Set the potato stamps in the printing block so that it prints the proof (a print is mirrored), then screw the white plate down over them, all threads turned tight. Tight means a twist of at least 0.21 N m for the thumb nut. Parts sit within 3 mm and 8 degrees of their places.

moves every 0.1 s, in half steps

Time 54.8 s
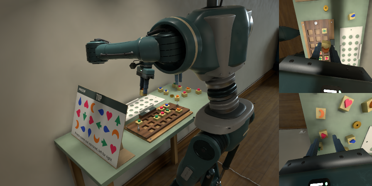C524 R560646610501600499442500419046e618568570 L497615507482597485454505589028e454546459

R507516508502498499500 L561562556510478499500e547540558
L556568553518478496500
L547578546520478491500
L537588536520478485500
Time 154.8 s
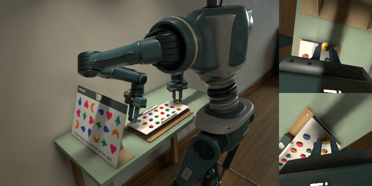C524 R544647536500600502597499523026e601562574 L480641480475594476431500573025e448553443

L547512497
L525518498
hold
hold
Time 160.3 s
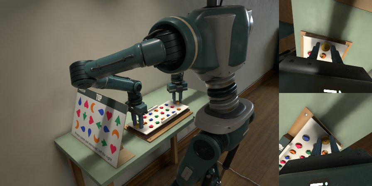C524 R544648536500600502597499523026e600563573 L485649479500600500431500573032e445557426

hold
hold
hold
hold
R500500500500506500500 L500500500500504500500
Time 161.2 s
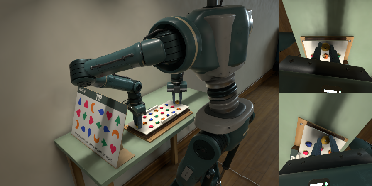C524 R544649536501600502597500475026e602566572 L485649479500600499455501589025e445555428

R500500500501604502500 L500500500500560500500e499484515
R500500500501602502500 L500500500500560500500
R500500500501602502500 L500500500500560500500
R500500500501602502500 L500500500500560500500
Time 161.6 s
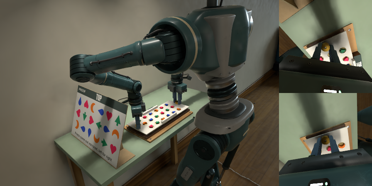C524 R544649536501600502553502415026e606571570 L485649479500600499498501600025e445552430

R500500500500604500500e509518491 L500500500500562500500e501498504
R500500500500604500500 L500502500500562500500
R500500500501604502500 L500502500500560500500
R498500501499604503500 L500502500500560500500e501506496
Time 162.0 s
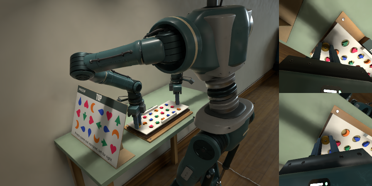C524 R544649536501600502479503402025e608575568 L485649479500600499542501591025e445551432

R498500501499604503500 L500502500500562500500
R498500501499602503500 L500502500500562500500
R498500501499602503500 L500502500500560500500e500502500
R498500501499602503500e511518488 L500502500500560500500e500508494
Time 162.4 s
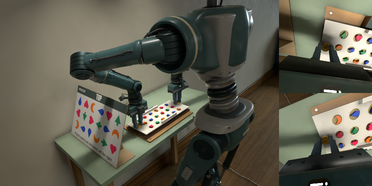C524 R544649536502600502417502444025e611580565 L485649479500600499578501563025e445551431

R498500501499604503500 L502502499500560500500
R498500501499604504500 L502502499500560500500e501500502
R498500501499604504500 L500502500500562500500e500508494
R496500501501602504500 L500502500500562500500
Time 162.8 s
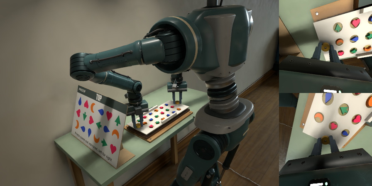C524 R545649536501600502401501517025e613584561 L485649479500600499597500523025e445552431

R496500501501602502500 L502502499500560500500
R496500501501596502510 L502502499500556500510
R496500501501562502500 L502502499500536500500
L499500503500514500500
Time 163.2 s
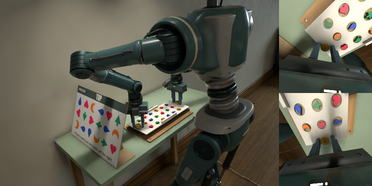C524 R544649536501600502431500572035e615589557 L485649479500600500599500485035e445550433

R502502499501504502500
R501502497501492502500 L500500500500494500500
R501500497500454500500e494484515 L500500500500464500500
R500500500499414498500 L500500500500432500500
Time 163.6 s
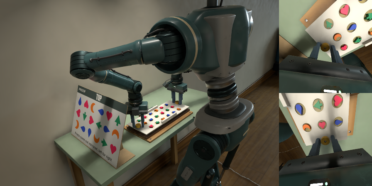C524 R544649536501600502422499563035e615588558 L485649479500600499600500494035e445551432

R501500502501396497500 L498500501500416500500
R500500500501392497500 L499500498500414500500
R500500500500392500500 L500500500501414502500
R500500500500392500500 L500500500501414502500
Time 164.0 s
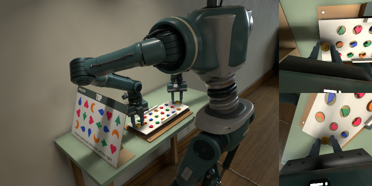C524 R544649536501600502400501500035e612583562 L485649479500600499588500547035e445556428

R502500499502392499500e487472519 L500500500500414500500e502516487
R500500500501390497500 L500500500500412500500
R500500500499390498500 L500500500500412500500
R500500500499392498500 L500502500500414500500
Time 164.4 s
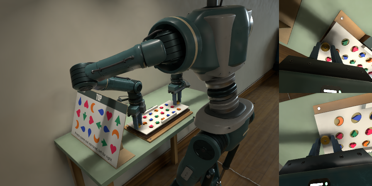C524 R544649536501600502439502421035e610578566 L485649479500600499534501594035e446560425

R502500499500392500500 L500500500500416500500
R500500500500392500500 L498500501500414500500
R500500500502392499500e484474514 L500500500501414502500
R500500500501392497500 L499500498501414502500
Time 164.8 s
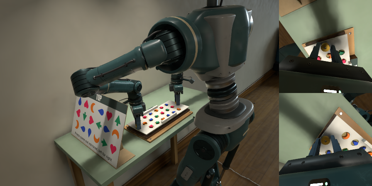C524 R544649536501600503514502401035e607573569 L485649479500600499472501596035e447564421

R500500500499392498500 L499500498500414500500e504514488
R500500500499392498500 L500500500502412499500
R500500500500392500500 L501500502500414500500
R500498500500390500500 L500500500500414500500
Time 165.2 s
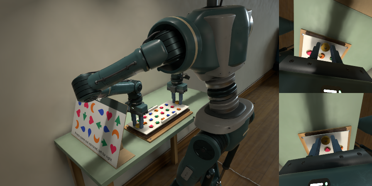C524 R544649536501600502580501441035e604568571 L485649479500600499420500560035e448568419

R500500500499390498500 L500500500500414500500
R500500500501392497500e478472510 L500500500500414500500e505514490
R500500500500392500500 L498502501500414500500
R500500500500392500500 L498500501501414502500
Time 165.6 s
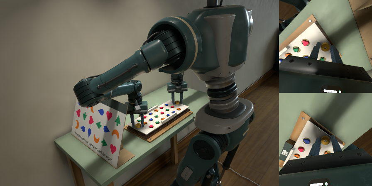C524 R544649536500600502599499517035e600563573 L485649479500600499400500501035e450571416

R502500499499392498500 L500500500501414502500
R502500499499392498500 L500500500502414499500
R500500500499392498500 L500500500502414499500
R500500500502392499500e472470505 L500500500500414500500e508514491
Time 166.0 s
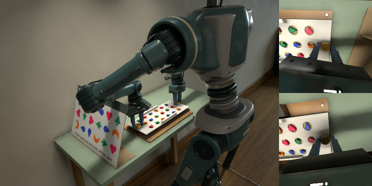C524 R544649536501600502557498582035e596558574 L485649479500600499419500441035e452576414

R500500500500390500500 L500500500500414500500
R500500500499390498500 L500500500500414500500
R502500499499392498500 L500500500501414502500
R502500499500400500500 L502502499501420502500
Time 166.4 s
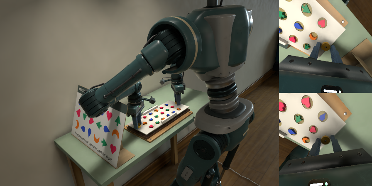C524 R544649536501600502480499598035e591551575 L485648480500600500470499404035e454579412

R500500500500436500500 L503504497500450500500e504508494
L503504495499482498500
hold
R500498500502500499477 L503504497499500498477
